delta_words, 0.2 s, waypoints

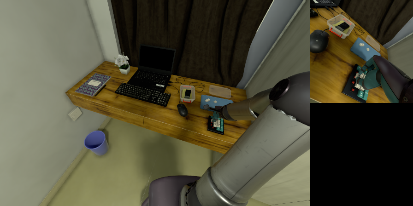R 360 638 454, 0 100 -1, 34 1 94, 3, tips 16 33 124, 16 58 125, 7 44 67, -10 41 59, -22 41 53. Base. Camera 694, 0 74 68, 100 0 0

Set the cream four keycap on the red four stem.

R right 0 close 3t501507498i501495499m500500500r500500500l500500500
